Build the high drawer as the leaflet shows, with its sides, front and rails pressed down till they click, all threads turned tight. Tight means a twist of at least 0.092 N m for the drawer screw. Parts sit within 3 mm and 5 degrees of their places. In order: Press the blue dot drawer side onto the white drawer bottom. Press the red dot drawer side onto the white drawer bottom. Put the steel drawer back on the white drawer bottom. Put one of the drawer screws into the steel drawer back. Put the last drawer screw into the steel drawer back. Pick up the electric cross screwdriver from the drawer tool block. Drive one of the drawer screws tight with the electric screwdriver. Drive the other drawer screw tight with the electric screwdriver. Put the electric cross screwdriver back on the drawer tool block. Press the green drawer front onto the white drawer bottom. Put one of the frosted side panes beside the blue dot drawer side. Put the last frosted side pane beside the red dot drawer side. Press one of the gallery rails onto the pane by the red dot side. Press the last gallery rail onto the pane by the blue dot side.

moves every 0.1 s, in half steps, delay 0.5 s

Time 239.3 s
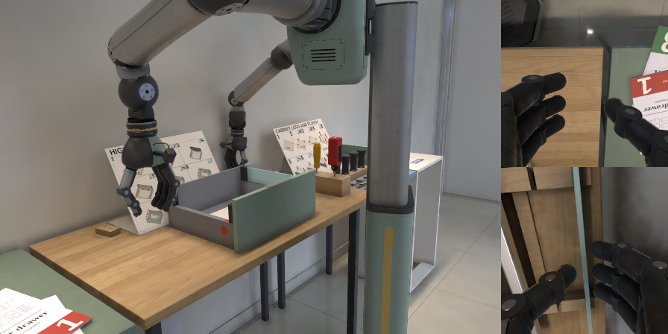C513 R482609714495600505426493567014t500483645i523514646m500515647r477515646e534490675 L448564460500600500426500432036t500528645i523474646m500474646r477474646e494464410

Ri500496500r500494500
Rt500505500i500496500m500494499r500494499
Rt500505500i500495500m500494500r500495500
Rt500505500m500494500r500495500
Rt500501500i500495500m500498500r500495500
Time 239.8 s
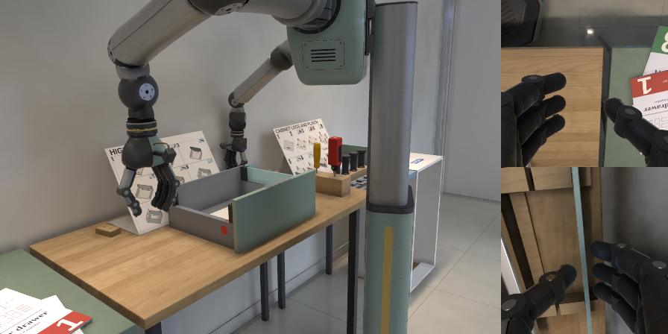C513 R482609714494600505426492567012t500485645i523513646m500514647r477514647e534490675 L448564460500600500426500432036t500528645i523474646m500474646r477474646e494464410

Rt500503499i500499500m500498499r500499500
Rt500508496i500498498m500496497r500497498
Rt500513494i500496498m500494497r500496497
Rt500514493i500495497m500493497r500494497
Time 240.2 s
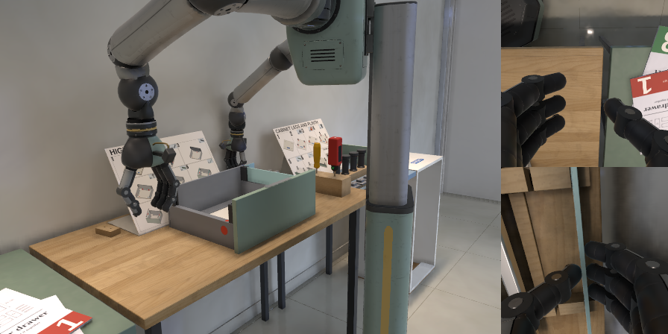C513 R482609714495600505426493567002t500489645i523508647m500508647r477508647e534490675 L448564460500600500426500432036t500528645i523474646m500474646r477474646e494464410

Rt500513494i500494498
hold
hold
hold
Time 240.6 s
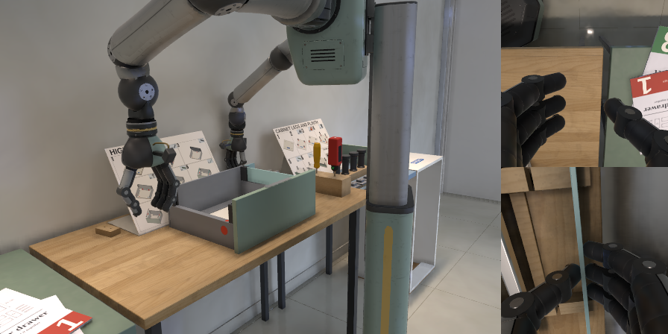C513 R482609714495600505426493567000t500490645i523508646m500507647r477507647e534490675 L448564460500600500426500432036t500528645i523474646m500474646r477474646e494464410

R502498498
R500496496
hold
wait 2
R516450486
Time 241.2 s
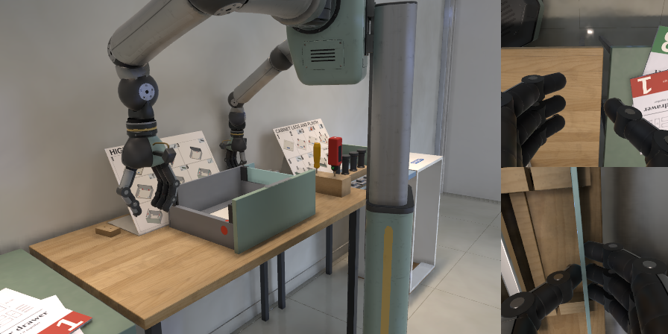C513 R482609714495600505426493567000t500490645i523507646m500507647r477507646e534490675 L448564460500600500426500432036t500528645i523474646m500474646r477474646e494464410

R530402476
R534376476e580414545
R526378478
R514380482500498498500
R508390478500494498500
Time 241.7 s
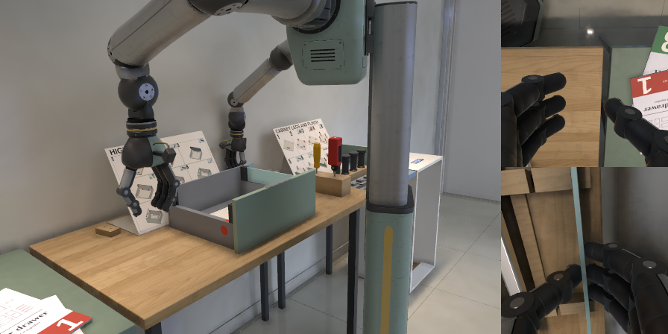C513 R482609713495600505426493567000t500490645i523507646m500507647r477507646e537487678 L448564460500600500426500432036t500528645i523474646m500474646r477474646e494464410

R508414454498488500500
R513446424498480500500
R519472396500472500500
R521490378500468500500
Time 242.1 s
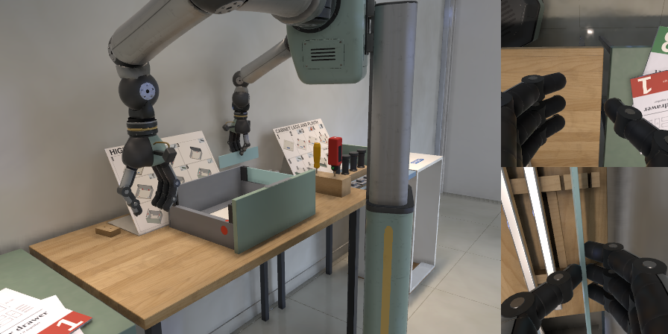C513 R488583709494600505426492567000t500490645i523507646m500507647r477507646e554471686 L449564460500600500426500432036t500528645i523474646m500474646r477474646e494464410

R523498372500466500500e502498500
R521498374500466500500e494496500
R519498370500466500500e480502498
R517500372498466500500e466504496
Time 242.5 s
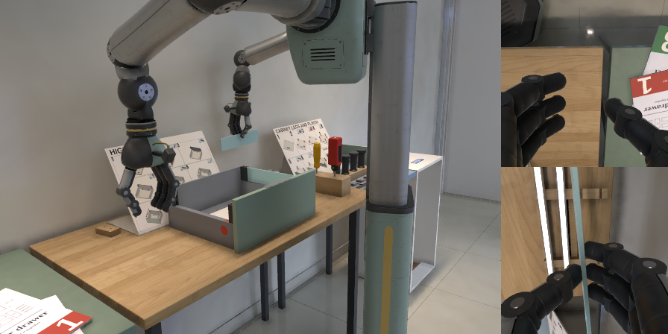C513 R489567696493600505419492558000t500490645i523507646m500507647r477507646e563466687 L448564461500600500426500432036t500528645i523474646m500474646r477474646e493464410

R509500372498464500500
R499498372500464500500
R491498370500462500500
R485498372498462500500
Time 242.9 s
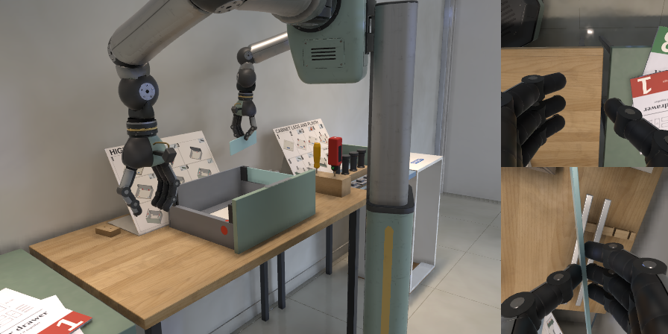C513 R494567668492600504407491535000t500490645i523507646m500507647r477507646e563466687 L448564460500600500426500432036t500528645i523474646m500474646r477474646e493464410

R481500372498462500500e388512461
R481498374500462500500e379510447
R477498374500462500500e377504435
R471498374498464500500e381498423
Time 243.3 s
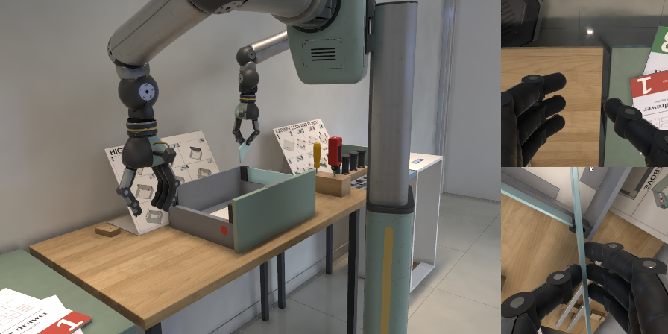C513 R494567640491600501401491508000t500490645i523507646m500507647r477507646e547468685 L448564460500600500426500432036t500528645i523474646m500474646r477474646e493464410

R461498380498464500500e385480407
R453498384498462502500e397476399
R445498387498462502500
R443498391498464500500
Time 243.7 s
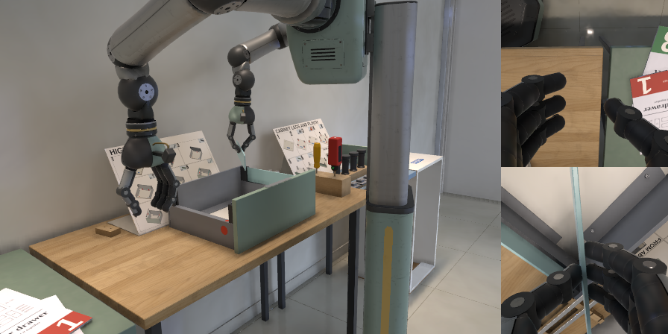C513 R489567612492600498403491479000t500490645i523507646m500507647r477507646e521470673 L448564460500600500426500432036t500528645i523474646m500474646r477474646e493464410

R441498389498462500500
R443500393500464502500e445500393
R453516410500470502500
R467530436498478502500
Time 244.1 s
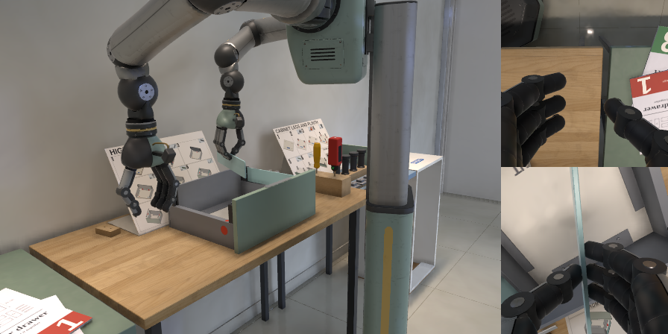C513 R479567586492600496412491453000t500490645i523507646m500507647r477507646e499467652 L448564460500600500426500432036t500528645i523474646m500474646r477474646e493464410

R482526464498488502500
R494512488498494502500
R500502498t500511495i500493497
hold
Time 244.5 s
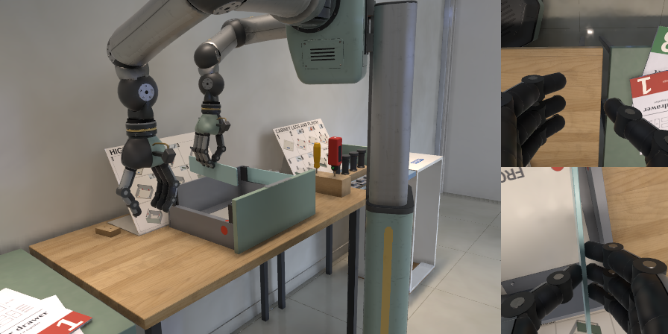C513 R466567562494600493428491431000t500490645i523507646m500507647r477507646e487469630 L448564460500600500426500432036t500528645i523474646m500474646r477474646e493464410

hold
R502500500
hold
R502498502
